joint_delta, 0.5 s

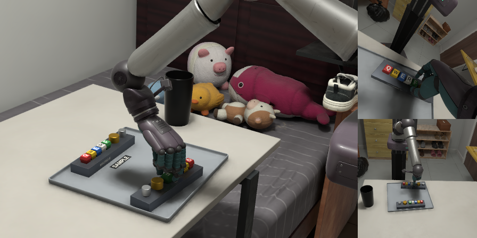R joints -14 65 5 69 9 81 -162, 494 156 52, 0 0 -100, -100 9 0, 16, tips 15 25 125, 15 68 126, 6 44 74, -10 40 65, -22 39 59. Torso joints 812. Base. Camera -109 1058 675, 49 -77 -41, -83 -56 5

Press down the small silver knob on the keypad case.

R485481510503520505544499t500500500i499500500m500500501r500500500l500500500
